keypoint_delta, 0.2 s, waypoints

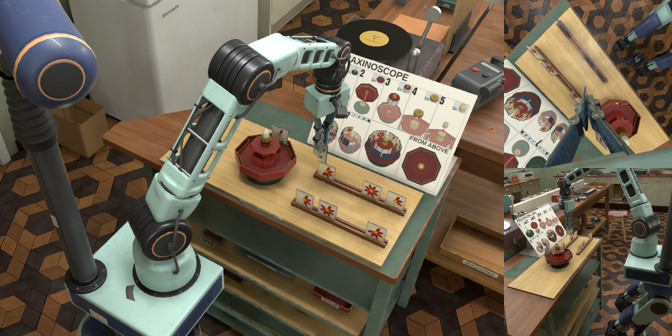R 186 993 1106, 1 100 0, -84 0 -54, 2. Base. Camera 1996, 0 70 71, 100 0 0

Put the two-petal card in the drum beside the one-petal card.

R473504545497499497502499506 B500500500
